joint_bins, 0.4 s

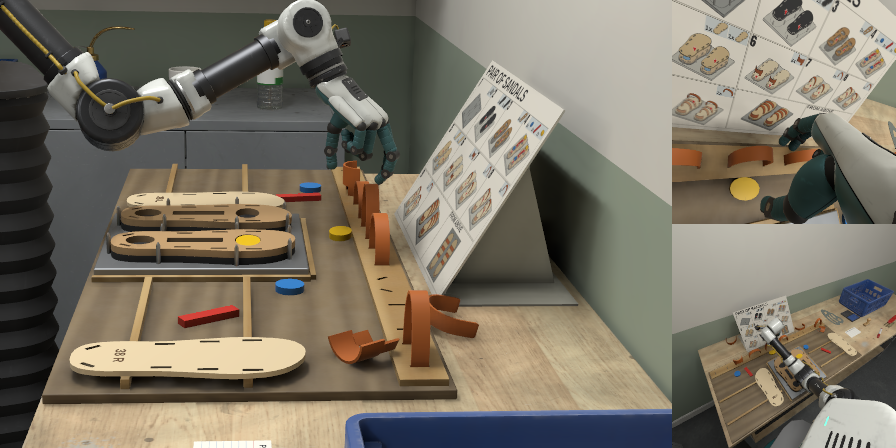R joints 32 26 84 4 -94 41, 534 -459 125, -5 11 -99, 65 -75 -11, 66, tips 15 7 124, 24 87 125, 6 89 125, -10 40 66, -22 38 59. Torso joints 444. Base. Camera -162 -1938 525, 39 87 -29, 91 -40 3

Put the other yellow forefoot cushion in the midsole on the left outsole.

133 111 115 86 117 172 141 128 136 128 128 124 128 128 127 128 128 128 127 129 129 127 128 128 128 128
